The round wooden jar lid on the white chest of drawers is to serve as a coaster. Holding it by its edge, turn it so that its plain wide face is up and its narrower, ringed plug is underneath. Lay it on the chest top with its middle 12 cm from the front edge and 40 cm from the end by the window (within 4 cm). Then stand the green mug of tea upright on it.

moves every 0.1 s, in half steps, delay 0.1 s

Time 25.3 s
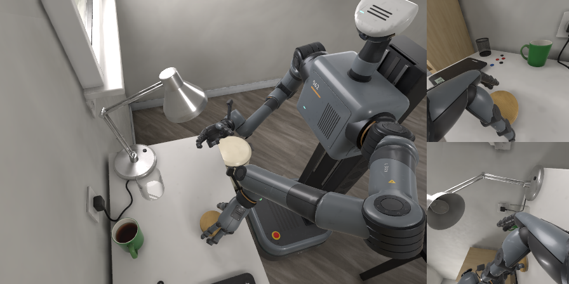C551 R506677397510449414405521476096t517487622i529606623m506607624r487541566e594700498 L503704332455587517536500593096t517513622i529396624m506393625r487460566e581613295

L464434474501510503500
L448436467503512503500
L432442462503514503500
L422448461501516503500
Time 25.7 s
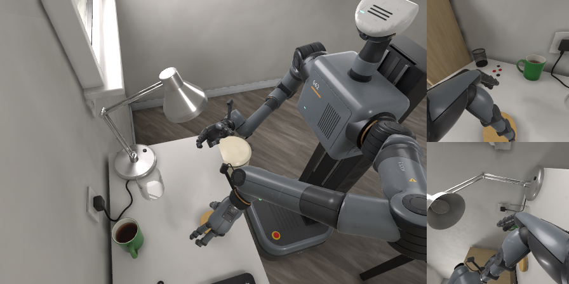C551 R506677397510449414405521476096t517487622i529606623m506607624r487541566e594700498 L491688324455586522544500590096t517513622i529396624m506393625r487460566e589607292

L415458458501516503500e487494508
L412466460503516505500e475500511
L410472461503516505500e467512511
L411480463503514505500e460518513
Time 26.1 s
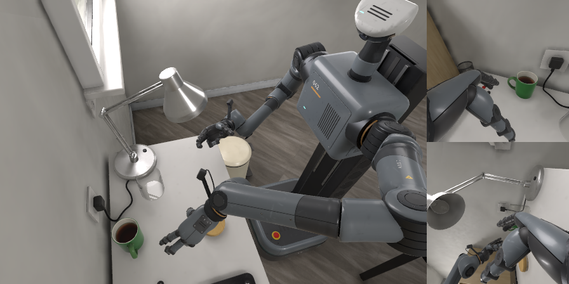C551 R506677397510449414405521477096t517487622i529606623m506607624r487541566e594700498 L472680316456585529554499584096t517513622i529396624m506393625r487460566e584608295

L417488465503514505500e458526514
L426496470503514505500e458532514
L436504478503514505500
L444508484503514505500
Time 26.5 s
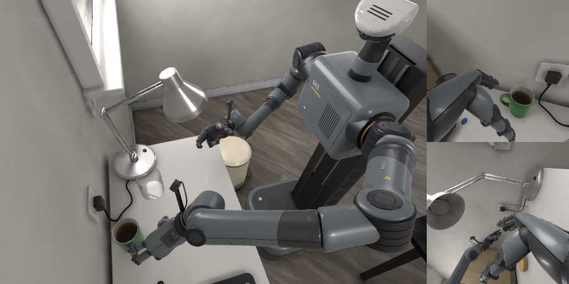C551 R506677397510449414405521477096t517487622i529606623m506607624r487541566e594700498 L455678310457583535563500577096t517513622i529396624m506393625r487460566e576614298

L459514491503512503500
L474516496501510503500
L488512498501506503500
hold
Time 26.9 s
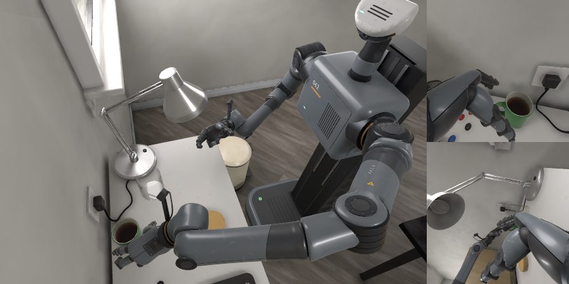C551 R506677397510449414405521477096t517487622i529606623m506607624r487541566e594700498 L449680308459582540569500572096t517513622i529396624m506393625r487460566e572622299

hold
hold
hold
hold
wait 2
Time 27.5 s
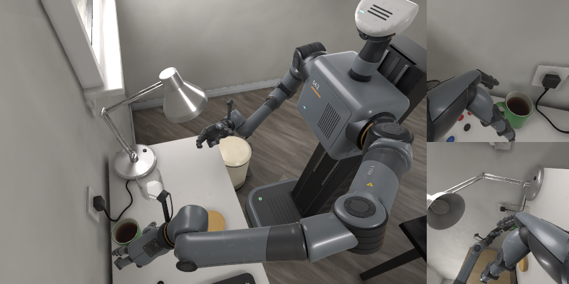C551 R506677397510449414405521477096t517487622i529606623m506607624r487541566e594700498 L449681309459582540569500572096t517513622i529396624m506393625r487460566e572622299

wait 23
L488508511
L474518523
L465530531
L463538532
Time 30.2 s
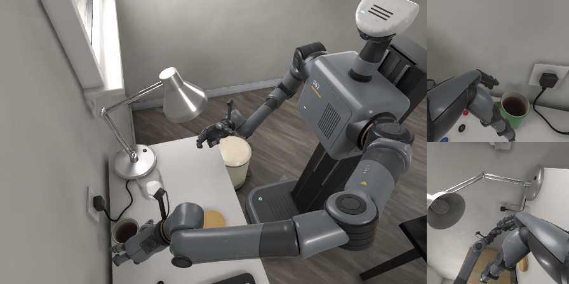C551 R506677397510449414405521477096t517487622i529606623m506607624r487541566e594700498 L444684313459582540569499572096t517513622i529396624m506393625r487460566e567625303

L470542528
L479540521t500495502i500502501m500503500
L486536512t500490502i499508501m500509500
L491528508t500487501i499511500m500512500
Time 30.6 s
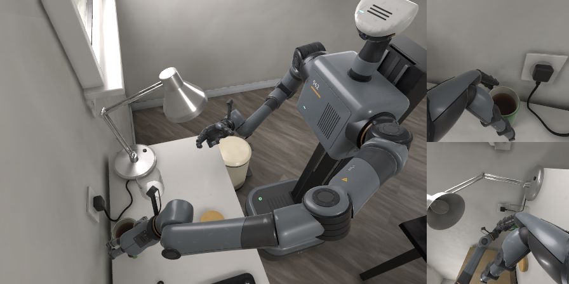C551 R506677397510449414405521477096t517487622i529606623m506607624r487541566e594700498 L439693317459582540569500572093t517508623i528399625m506396625r487460566e561631308

L496518505t500488500i499511499m500512500
Lt500490499i499509499m500512500
L499518504t500497500i500501500m500501500
Lt500486501i500506501m500503500r500500499
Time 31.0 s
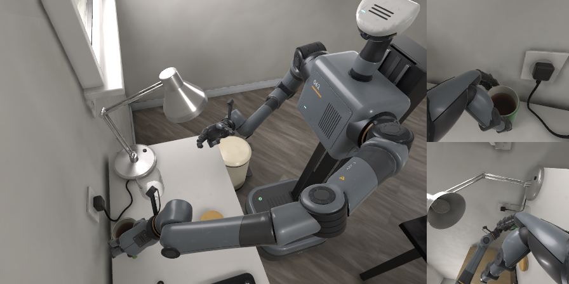C551 R506677398510449414405521476096t517487622i529606623m506607624r487541566e594700497 L438693317458582538569501572075t517499623i528407624m506409625r487460566e560631309

Lt501474500i499512501m500508499r500500497
Lt501471499i499515501m500511499
Lt501468497i499519500m500514498r500500497
Lm500513499r500500497
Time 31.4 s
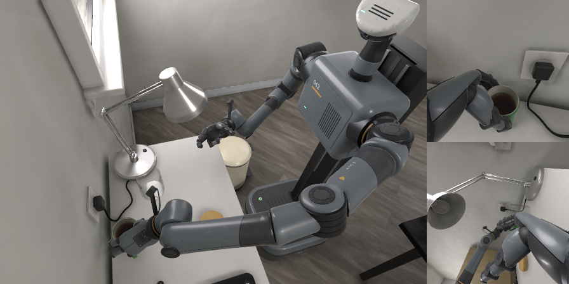C551 R506677398510449414405521477096t517487622i529606623m506607624r487541566e594700498 L438693318458582539569501572072t517497624i528408625m506410624r487459564e560631309

hold
Lr500500497
hold
hold
Li499517500r500500497
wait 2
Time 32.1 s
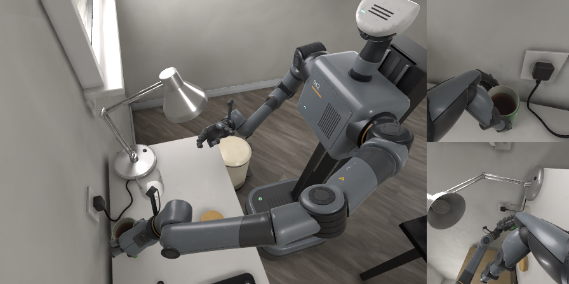C551 R506677398510449414405521477096t517487622i529606623m506607624r487541566e594700498 L438693318458582539569501572072t517498624i528408625m506411624r487458560e560631309

Lr500499497
hold
hold
hold
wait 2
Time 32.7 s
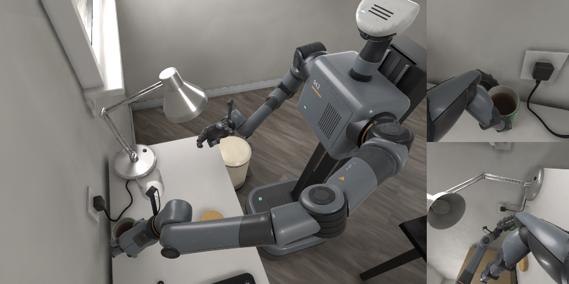C551 R506677398510449414405521477096t517487622i529606623m506607624r487541566e594700498 L438693318458582539569501572072t517498624i528408625m506411624r486457559e560631309

hold
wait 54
L501500503
L506484500
L513468500
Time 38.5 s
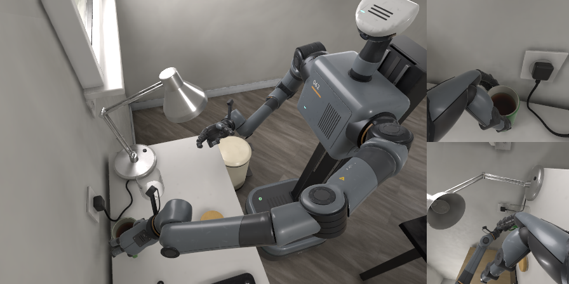C551 R505678397510449414405521477096t517487622i529606623m506607624r487541566e594700498 L439693318460583539569500572072t515497624i528408625m506410625r486457558e561630308

L522454503501500503500t504469497i499517500r500500498
L539450508
L553452511
L565456512e550438470
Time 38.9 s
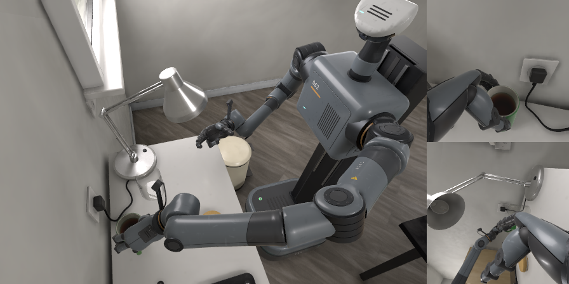C551 R506677397510449414405521476096t517487622i529606623m506607624r487541566e594700498 L446684319458582539569500572072t515497624i528408625m506410625r486457556e567620303

L575462515
L584468518t505469497
L588474520
L590478520
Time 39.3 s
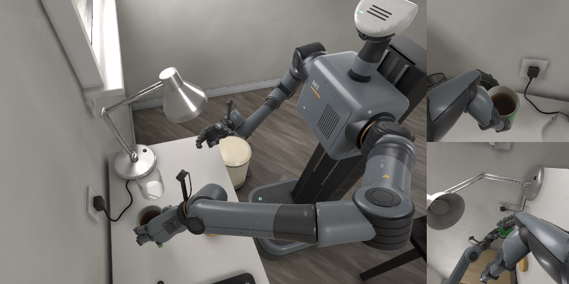C551 R506677397510449414405521476096t517487622i529606623m506607624r487541566e594700498 L464678322458582540569500572072t515497624i528408625m506410625r486457556e581609296

L590484520
L590490520
L588494520
L582496518t505469497i499518500m499513498e559492487
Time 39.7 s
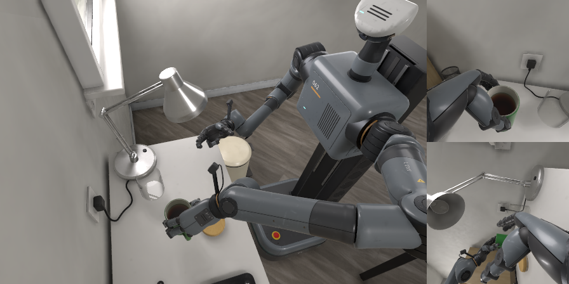C551 R506677397510449414405521476096t517487622i529606623m506607624r487541566e594700498 L483676326458582540569500572072t516497624i528408625m506410625r486457556e596606290

L575502515
L565508514
L557514514
L545518510
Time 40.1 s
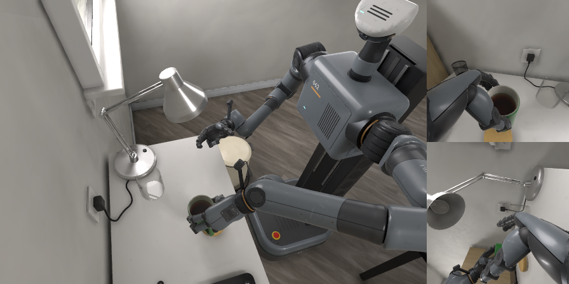C551 R506677397510449414405521476096t517487622i529606623m506607624r487541566e594700498 L498678329458582540569500572072t517497624i528408625m506410625r486457556e607606288

L536518507500498500500
L523520505
L511518504
L504510501
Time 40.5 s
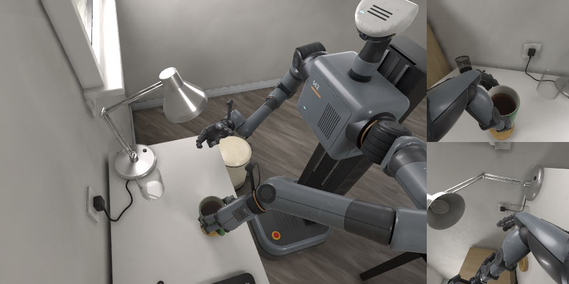C551 R506677397510449414405521476096t517487622i529606623m506607624r487541566e594700498 L503682330458582539568500573072t517497624i528408625m506410625r486457556e609607287

hold
hold
hold
hold
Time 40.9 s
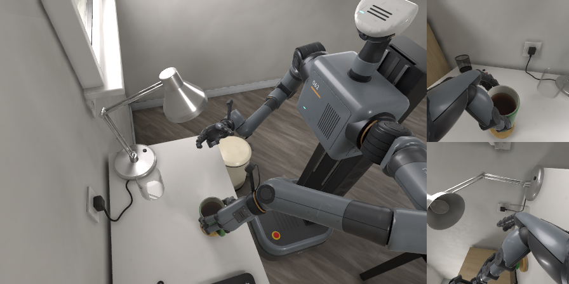C551 R506677397510449414405521477096t517487622i529606623m506607624r487541566e594700498 L503683331458582539568500573072t517497624i528408625m506410625r486457556e609608287

hold
hold
hold
hold
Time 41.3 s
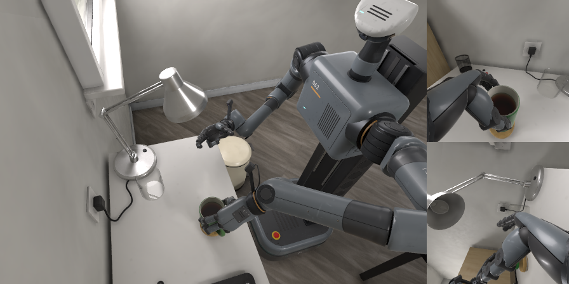C551 R506677397510449414405521477096t517487622i529606623m506607624r487541566e594700498 L503683331458582539568500573072t517497624i528408625m506410625r486457556e609608287

hold
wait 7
Lt505469497m499513499
hold
hold
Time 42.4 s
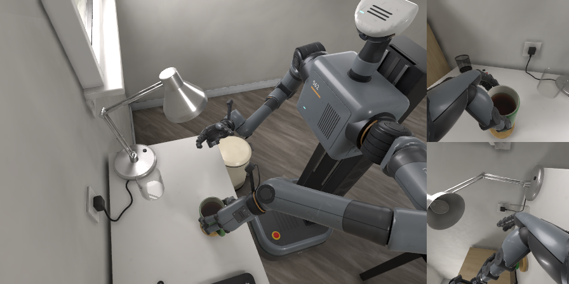C551 R506677397510449414405521477096t517487622i529606623m506607624r487541566e594700498 L503683331458582539568500573072t517497624i528408625m506410625r486457556e609608287

hold
hold
hold
hold
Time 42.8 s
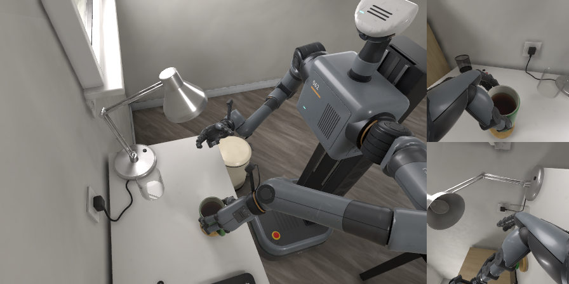C551 R506677397510449414405521477096t517487622i529606623m506607624r487541566e594700498 L503683331458582539568500573072t518497624i528408625m506410625r486457556e609608287

hold
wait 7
L502498501
L502502501t503469497i499518500m499513498
L504506501
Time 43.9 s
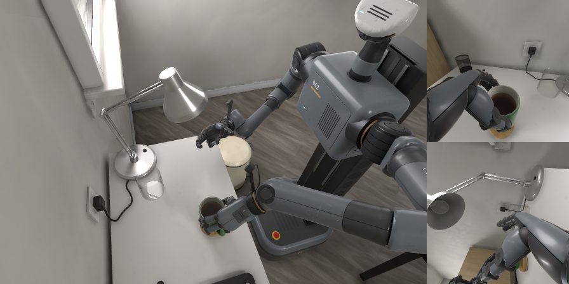C551 R506677397510449414405521477096t517487622i529606623m506607624r487541566e594700498 L503684330458582539568500573072t518497624i528408625m506410625r486457556e608608287

L504508501
L504508501
L502506501
L502506501
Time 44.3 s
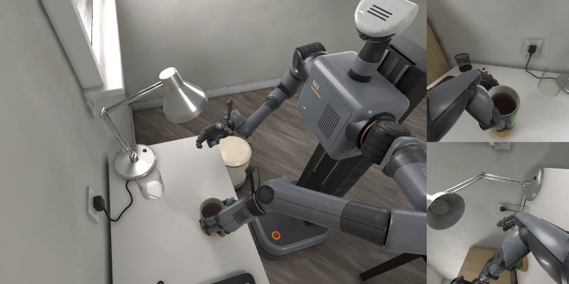C551 R506677397510449414405521477096t517487622i529606623m506607624r487541566e594700498 L504686331458582539569500573072t517497624i528408625m506410625r486457556e607608287

L502506501
L502506501
L502496501
hold
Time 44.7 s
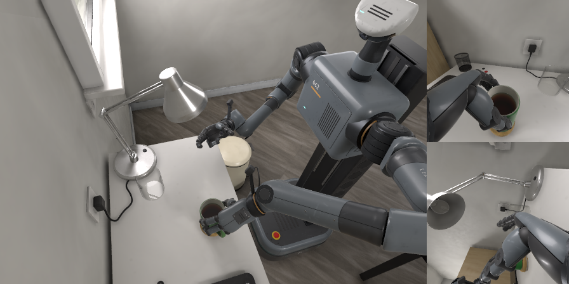C551 R506677398510449414405521477096t517487622i529606623m506607624r487541566e594700498 L504687331458582539569501573072t518497624i528408625m506410625r486457556e607609287

hold
hold
hold
hold
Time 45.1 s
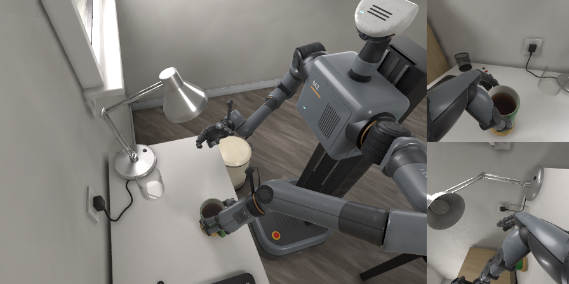C551 R506677397510449414405521477096t517487622i529606623m506607624r487541566e594700498 L504687331458582539568500573072t517497624i528408625m506410625r486457556e607609287

L500500500t501484500i500509500m500506499
L500498500t499500500i500501500m500501500
Lt500501500i500499500m500499500
Lt501501500i500498500m500498500
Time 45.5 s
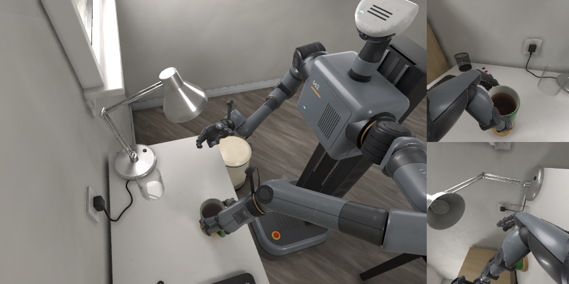C551 R506677397510449414405521476096t517487622i529606623m506607624r487541566e594700498 L504687331458582539568500573074t516499623i528408624m506410625r486457556e607609287

Lt501501500i500497500m500498500
Lt501501500i500497500m500497500
Lt500508500i501493500m500492500r500501504
Lt500509500i500495501m500490500r500503506
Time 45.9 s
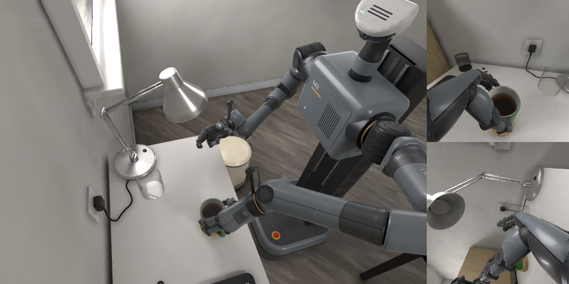C551 R506677397510449414405521477096t517487622i529606623m506607624r487541566e594700498 L504686331458582539568500573080t517502623i528404624m506407625r486457556e607609287

Lt500506500i500497501r500502507
Li500499500r500501506
Lr500500504
Lr500500503
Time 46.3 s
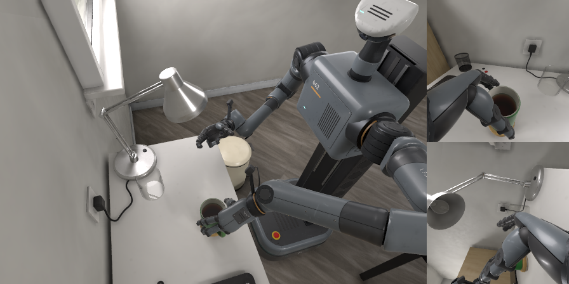C551 R506677397510449414405521477096t517487622i529606623m506607624r487541566e594700498 L504686331458582539568500573094t517510623i528400625m506398625r487460564e607609287

hold
Lt500499500
hold
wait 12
L500482500t500504499i501494498m500496500
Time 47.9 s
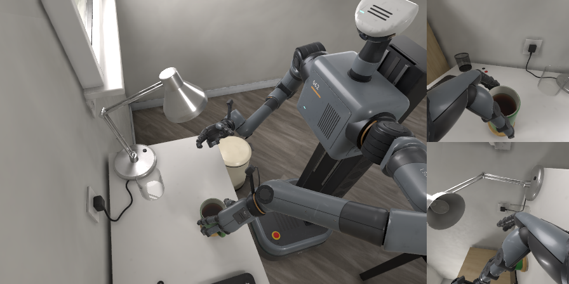C551 R506677397510449414405521477096t517487622i529606623m506607624r487541566e594700498 L504687331458582539568500573093t517508623i528401626m506398625r487460566e607609287

L501464498i501493498m500495500
L508450494t500504499
L516442488
L528442477
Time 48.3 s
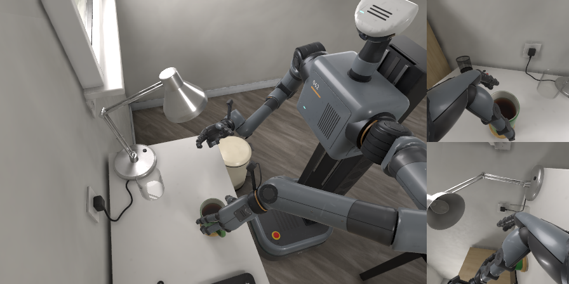C551 R506677397510449414405521476096t517487622i529606623m506607624r487541566e594700498 L504680330458582539568500573096t517512622i529395624m506393625r487460566e612608287

L538450466
L541464463
L541476463
L535486469
